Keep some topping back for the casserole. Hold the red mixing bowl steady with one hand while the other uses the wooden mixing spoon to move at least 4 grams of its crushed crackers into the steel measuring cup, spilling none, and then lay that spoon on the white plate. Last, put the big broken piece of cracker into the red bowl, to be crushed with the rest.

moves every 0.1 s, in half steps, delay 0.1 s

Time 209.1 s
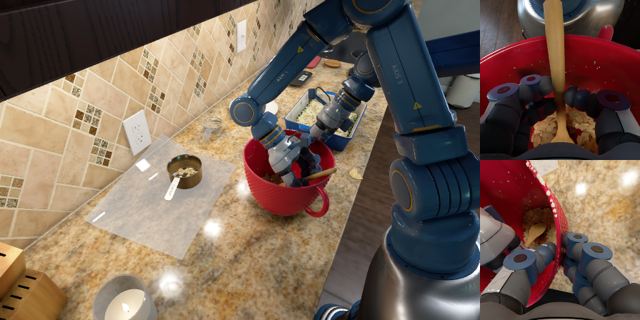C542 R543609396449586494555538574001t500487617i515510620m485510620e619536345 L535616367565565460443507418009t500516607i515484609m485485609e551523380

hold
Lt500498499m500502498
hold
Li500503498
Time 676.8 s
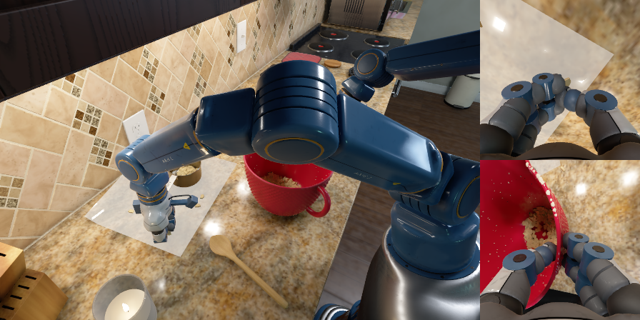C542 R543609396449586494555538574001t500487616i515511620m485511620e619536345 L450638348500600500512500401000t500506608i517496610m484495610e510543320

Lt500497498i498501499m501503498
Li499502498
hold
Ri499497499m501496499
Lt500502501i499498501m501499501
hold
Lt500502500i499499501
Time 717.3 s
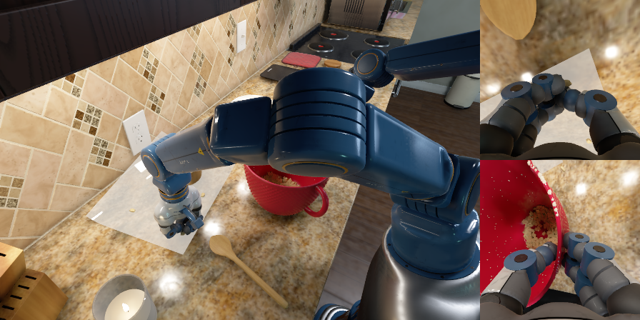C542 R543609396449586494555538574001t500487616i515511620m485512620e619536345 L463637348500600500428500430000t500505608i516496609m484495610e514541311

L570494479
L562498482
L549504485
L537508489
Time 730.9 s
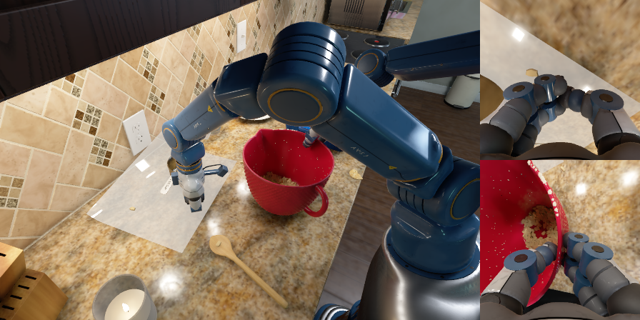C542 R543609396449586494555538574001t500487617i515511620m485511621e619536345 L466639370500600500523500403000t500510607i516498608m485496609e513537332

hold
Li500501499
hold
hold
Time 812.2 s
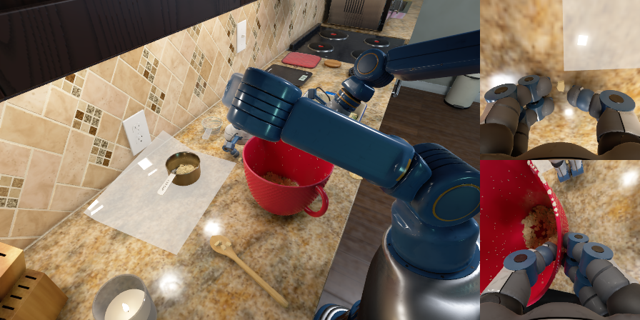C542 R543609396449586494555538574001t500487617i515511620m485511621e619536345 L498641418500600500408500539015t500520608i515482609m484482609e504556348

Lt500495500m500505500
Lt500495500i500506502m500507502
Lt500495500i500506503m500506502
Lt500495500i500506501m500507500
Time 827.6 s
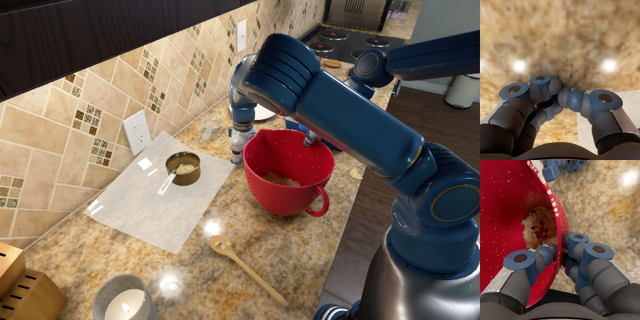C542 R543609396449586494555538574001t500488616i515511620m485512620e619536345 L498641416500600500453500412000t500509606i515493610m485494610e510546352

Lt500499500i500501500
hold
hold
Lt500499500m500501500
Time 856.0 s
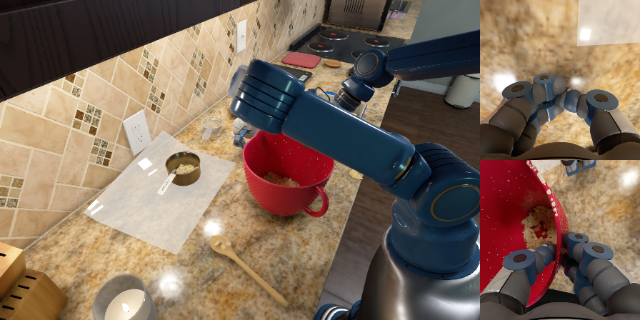C542 R543609396449586494555538574001t500487616i515511620m485511620e619536345 L504637422500600500409500540000t500506606i517497609m484495610e505554350

hold
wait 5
L501486502
L502470503
L502460506
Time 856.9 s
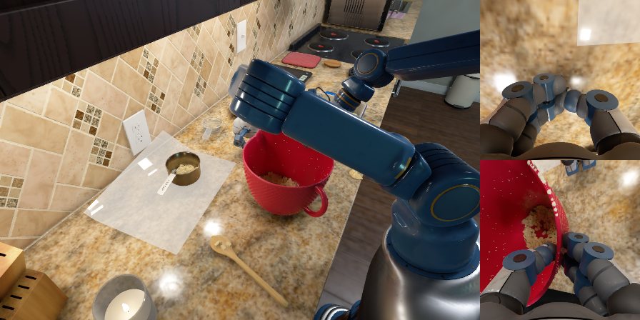C542 R543609396449586494555538574001t500487616i515511620m485511620e619536345 L504636422500600500408500540000t500506606i517497609m484495610e506553350

L502458506
L502464503
L502474503
L501486502
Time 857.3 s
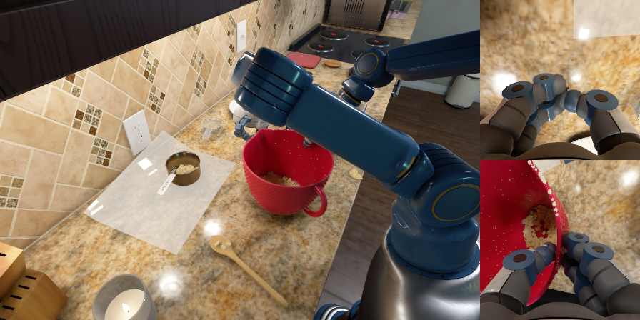C542 R543609396449586494555538574001t500487616i515511620m485511620e619536345 L504628423500600500409500540000t500506606i517497609m484495610e507549350

L500496500
hold
hold
hold
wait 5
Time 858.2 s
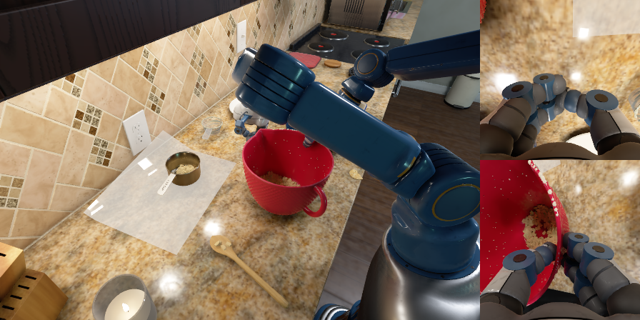C542 R543609396449586494555538574001t500487616i515511620m485511620e619536345 L504626423500600500409500540000t500506606i517497609m484495610e508548350

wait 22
Ri499497499m501497499 L500496500
L502476499501496502500
L502454499502490503500
L504446495504480505500
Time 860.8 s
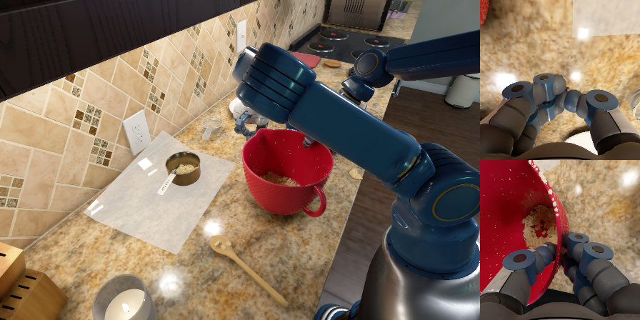C542 R543609396449586494555538574001t500487616i515511620m485511620e619536345 L504624423500600500408500539000t500506606i517497609m484495610e508547349

L505448494505470506500
L507450492506466508500
L508452491506464508500
L507452489506464508500
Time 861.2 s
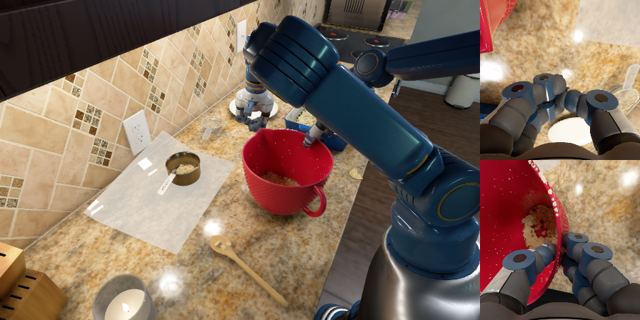C542 R543609396449586494555538574001t500487616i515511620m485510620e619536345 L505613422494600504402494520000t500506606i517497609m484495610e514537346

L505452491506464508500
L507454487505464506500
L510458477504464505500
L514466459500464500500
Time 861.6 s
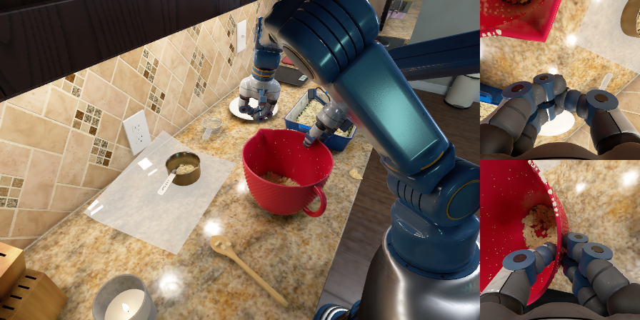C542 R543609396449586494555538574001t500487616i515511620m485510621e619536345 L507602420487599506401488492000t500506606i517497609m484495610e523527343

L517476441498464494500
L519486424495466491500
L524494410493466488500
L526496406492466483500
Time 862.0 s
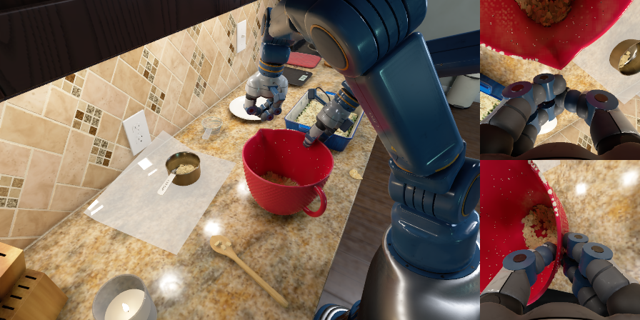C542 R543609396449586494555538574001t500487616i515511620m485510621e619536345 L511597407489599501407490465000t500506606i517497609m484495610e529521333

L525500405492468483500
L526510406492468483500
L525524412492470486500
L519554437494478489500e499514460
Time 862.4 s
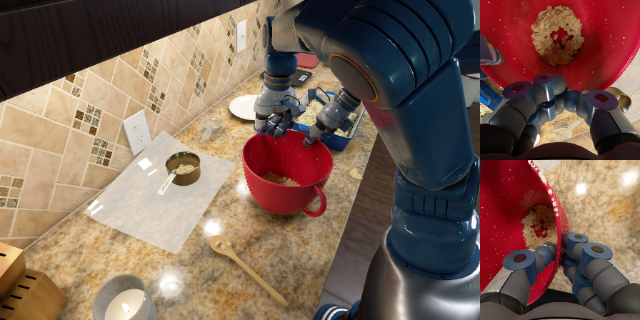C542 R543609396449586494555538574001t500487616i515511620m485510621e619536345 L516597387501600495418498443000t500506606i517497609m484495610e530522316

L512580463497488492500e488512491
Ri500496498m500498499 L506592482e484506518
L505590494e481504535
L505570496e483506534
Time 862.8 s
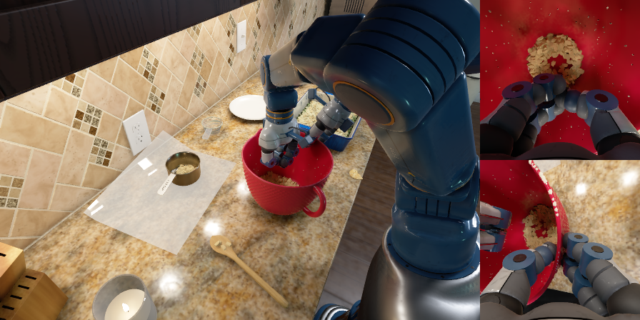C542 R543609396449586494555538574001t500487616i515511620m485510620e619535345 L519613377507599492425501434000t500506606i517497609m484495610e529524313

L503548498e488504524
L502524499e494502512
L500506500e498502504
hold
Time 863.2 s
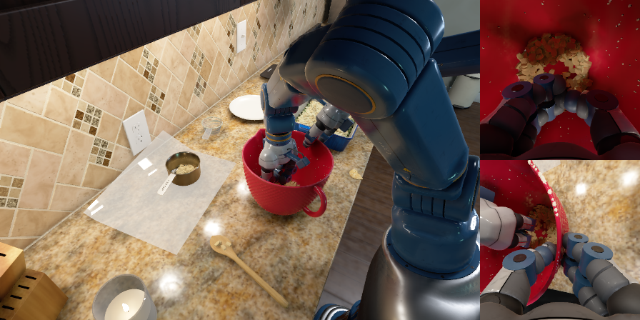C542 R543609396449586494555538574001t500487616i515510620m485511620e619536345 L520625376507599492424501435000t500506606i517497609m484495610e526525318

hold
hold
hold
hold
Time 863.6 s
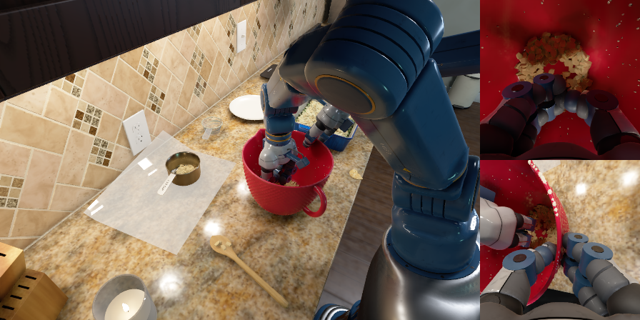C542 R543609396449586494555538574001t500487616i515510620m485511620e619536345 L520624376507599492424501435000t500506606i517497609m484495610e526525318

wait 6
Lt500499499i499500499m501502498
Lt500506501i499492502m501495501
Lt500515503i499485501m501487499
Lt500515502i498483501m500484500
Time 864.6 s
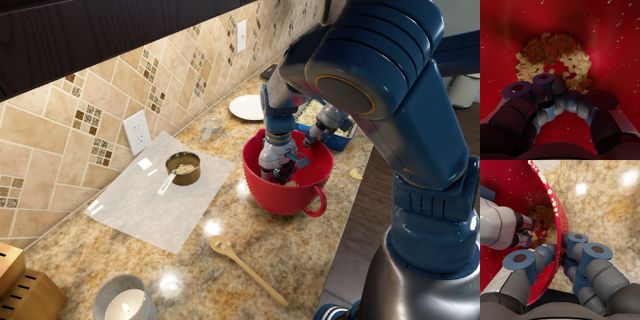C542 R543609396449586494555538574001t500487616i515510620m485511620e619536345 L520624376507599492424501435000t500507606i517496609m484494610e526525318

Lt500513501m500487500
hold
Li500495500m500496500
hold
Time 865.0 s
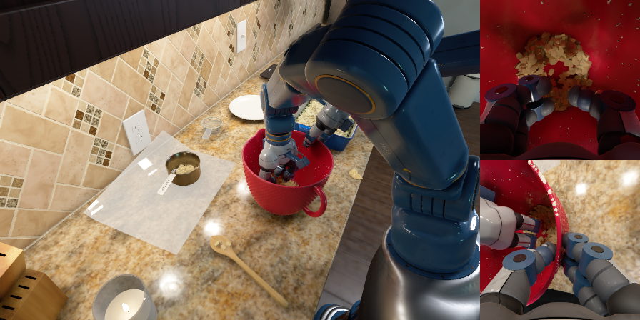C542 R543609396449586494555538574001t500487616i515510620m485511620e619536345 L520624376507599492424501435018t500521608i515481609m485481610e526525318

hold
hold
L502476499
L502452499
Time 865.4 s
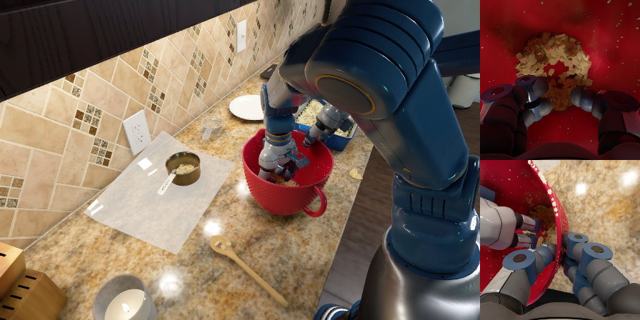C542 R543609396449586494555538574001t500487616i515510620m485511620e619536345 L520624376507599492424501435022t500523608i515478609m485479609e526525318

L500428497
L501412494
L499406486e522502450
Ri501497498 L496410472e518508445
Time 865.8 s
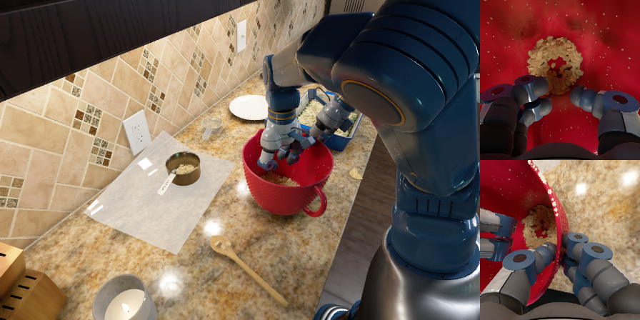C542 R543609396449586494555538574001t500487616i515510620m485511620e619536345 L520607375507599493424501435022t500523608i515478609m485479609e531524311

L485436445e522516434
L476466420e527524424
L472488405e530530421
L471500404e532532424
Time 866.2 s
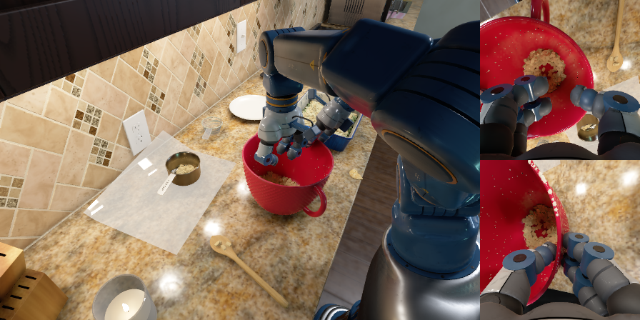C542 R543609396449586494555538574001t500487616i515511620m485511620e619536345 L516595362507599493424501435022t500523608i515478609m485479609e536527296

L472510405e534534430
L472520408500498503500e536536436
L472538415502496503500
L473554422504496505500
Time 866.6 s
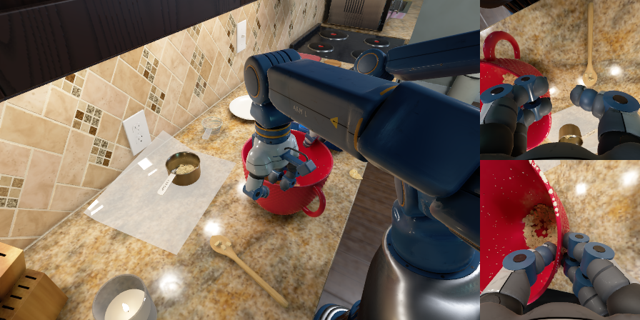C542 R543609396449586494555538574001t500487616i515511620m485511620e619536345 L510599341506600494425501434022t500523608i515478609m485479609e544535280

L474568431505496506500
L477576442505496506500
L479578448505496506500e519532470
L482578454505496506500e516514485
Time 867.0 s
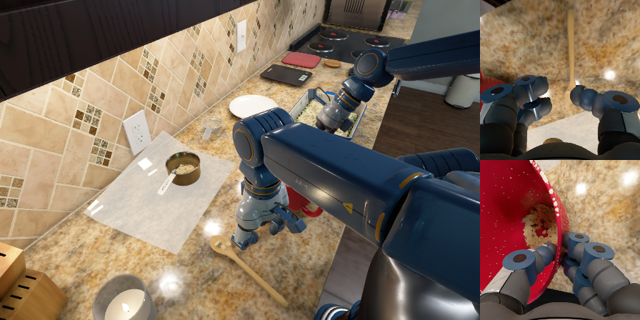C542 R543609396449586494555538574001t500487616i515511620m485511620e619536345 L504614327503600498427501432022t500523608i515478609m485479609e549544269

L488578469e504494502
L495572484501498502500e489496509
L498558494
L499542498
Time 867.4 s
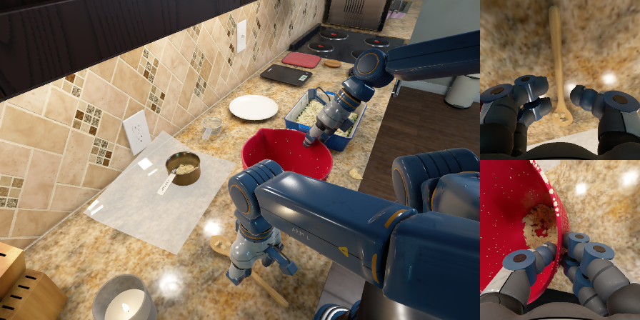C542 R543609396449586494555538574001t500487616i515511620m485511620e619536345 L502631321501600500428501430022t500523608i515478609m485479609e550546268

L500522500
hold
hold
hold
L504514502
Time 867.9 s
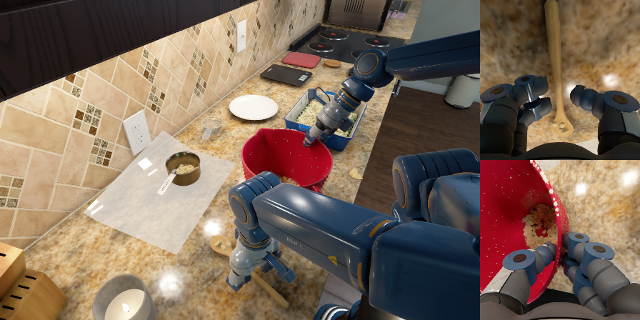C542 R543609396449586494555538574001t500487616i515511620m485511620e619536345 L502635320501600500428501430022t500523608i515478609m485479609e548548268

L506528505500498500500
L504526505
L501520502
hold
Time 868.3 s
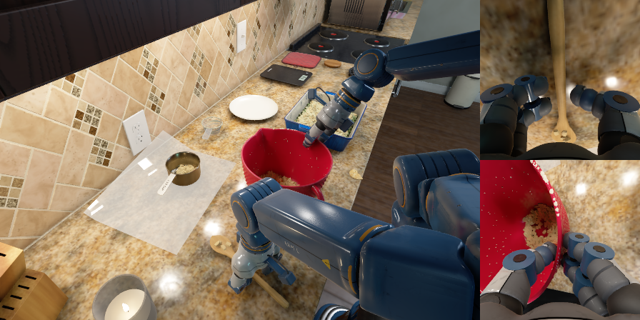C542 R543609396449586494555538574001t500487616i515511620m485511620e619536345 L502639321501600500429501429022t500523608i515478609m485479609e546549268

L501502502
hold
L500500500
hold
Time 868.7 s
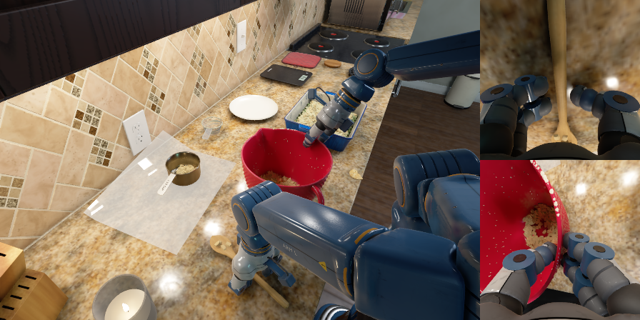C542 R543609396449586494555538574001t500487616i515511620m485511620e619536345 L503641321501600500429501429022t500523608i515478609m485479609e545550268

hold
L500502500
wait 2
Lt500498500i500503500m500503500
Lt500495500i500505500m500505500
Lm500505500
Lt500495500i500505500m500505500
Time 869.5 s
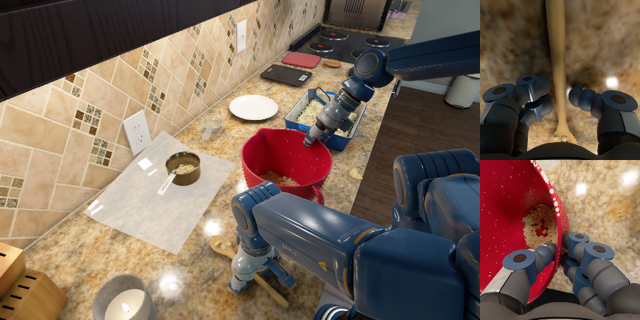C542 R543609396449586494555538574001t500487616i515511620m485511620e619536345 L502641321500600500429500429017t500520608i515481610m485481610e545550268

Lt500495500i500505500m500506500
Lt500496500i500506500m500506501
Lt500496500i500507502m500507502
Lt500501500m500500499
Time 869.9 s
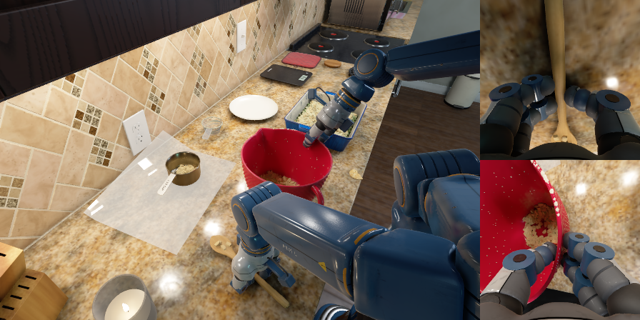C542 R543609396449586494555538574001t500487616i515511620m485511620e619536345 L503641321501600500429501429007t500516608i515486610m485487611e545550268

Lt500499499i500501498m500502498
Lt500497497i500500496m500502496
Lm500502498
L500500500t500497498
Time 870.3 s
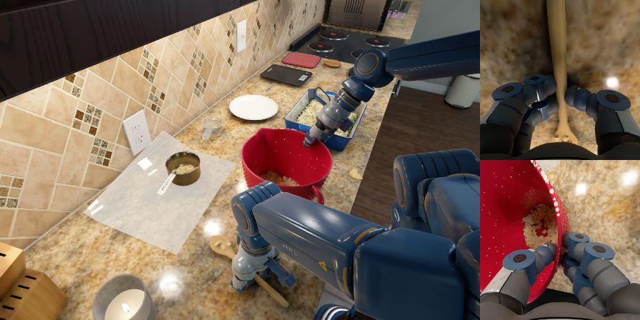C542 R543609396449586494555538574001t500487616i515511620m485511620e619536345 L503641321501600500429501429006t500516607i515487609m485488609e545550268

Li500501499
Ri500497499m499497499
hold
hold
L500496500
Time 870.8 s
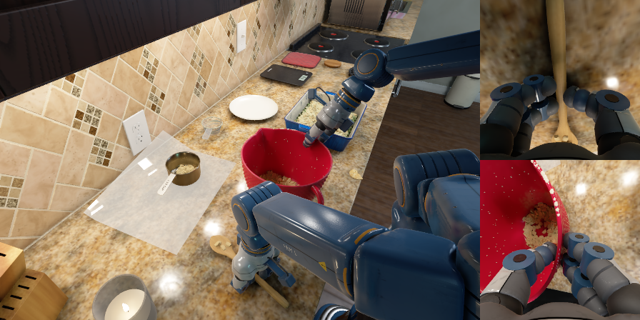C542 R543609396449586494555538574001t500487616i515511620m485510621e619536345 L503641321501600500429501429005t500515607i515487609m485488610e545550268

L500492500
L500488500
L500488500i500502499m500502499
L500492500t500499499m500502499
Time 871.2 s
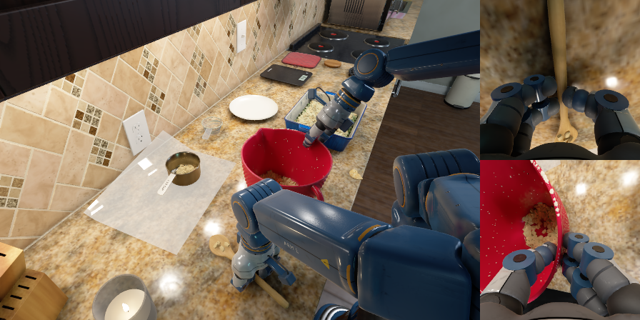C542 R543609396449586494555538574001t500487616i515511620m484510620e619536345 L503639321501600500429501430003t500514606i515488608m485489609e546549268

Lt500498499i500502499m500502499
Lt500500502i500501503m500501503
Lt500498503i500504504m500503503
Lt500498502i500504503m500503502
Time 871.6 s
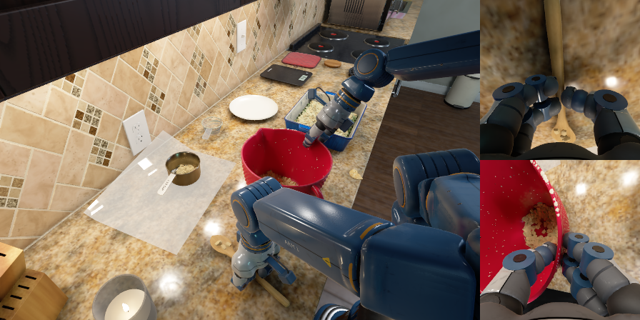C542 R543609396449586494555538574001t500487616i515511620m484510620e619536345 L502639321501600500429501429001t500513606i515489609m485490610e546549268

Lt500496501i500505500
Lt500499499i500501500m500500501
Lt500498498i500501499m500501499
Li500501499
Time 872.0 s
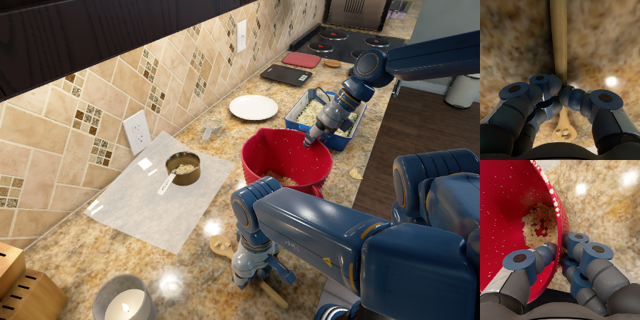C542 R543609396449586494555538574001t500487616i515511620m484510620e619536345 L502638321501600500429501429000t500510608i515492611m485492611e546549268

Lt500498499i500502499m500502499
Lt500498499i500502499m500502499
hold
Rm500498498 Lt500498499i500502499m500502499
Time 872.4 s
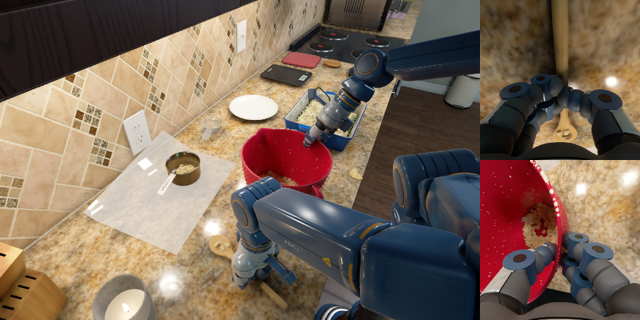C542 R543609396449586494555538574001t500487616i515511620m484510620e619536345 L502639321501600500429501429000t500509606i515494610m485494610e546549268

Lt500498499i500502499m500502499
Lt500497499m500502499
Lt500499500m500501499
L500498500t500501501i500499500m500499500
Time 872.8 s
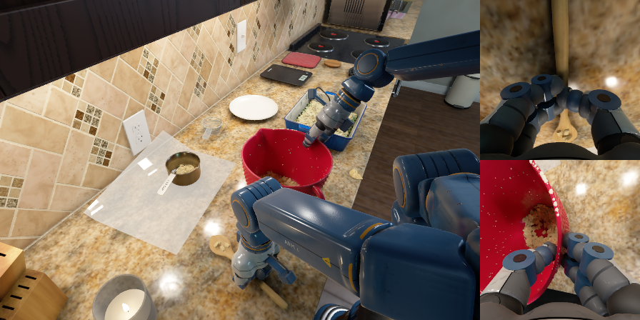C542 R543609396449586494555538574001t500487616i515511620m485511620e619536345 L502639321501600500429501429000t500508606i515494610m485495610e546549268

L500494500t500507501i500493500m500492502
L497494502t500511501i500488500m500487499
L492496506t500512501i500486500m500486500
L491498507t500510501i500489500m500489499
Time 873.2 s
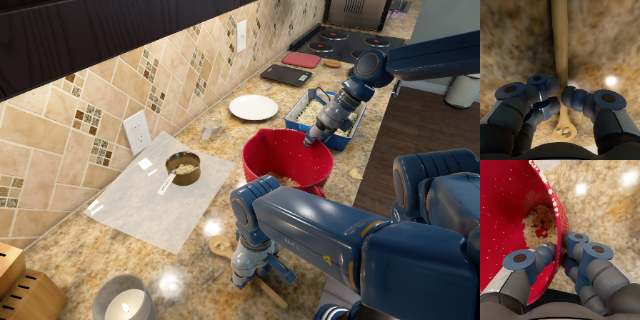C542 R543609396449586494555538574001t500487616i515511620m485511620e619536345 L502638322501600500429501429004t500514607i515488610m485488610e546548268

L489500509
L491500507
L494500505500500503500
L497504502
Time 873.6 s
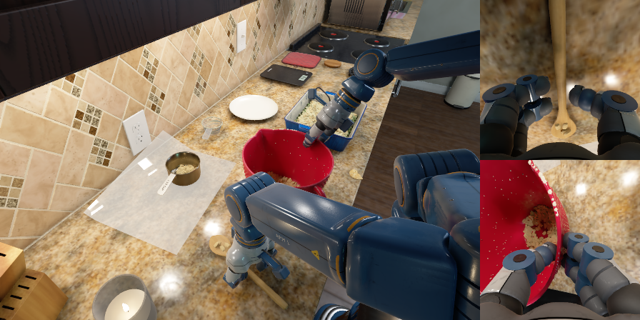C542 R543609396449586494555538574001t500487616i515511620m485511620e619536345 L500638323500600500429500429020t500522608i515480610m485479609e543549269

L500508503
L498512501
L500512500
Ri499497498m501497499 L500508500
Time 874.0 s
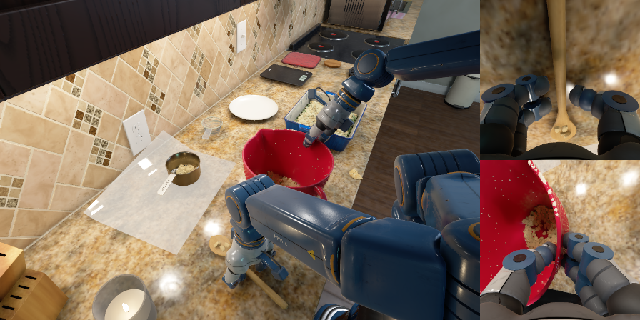C542 R543609396449586494555538574001t500487616i515511620m485511620e619536345 L499640323500600500429500429021t500522608i515479610m485479609e542549270

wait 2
Lt500499500i500501500m500501500
Lt500495500i500506500m500505500
hold
Lt500495500i500506500m500505500
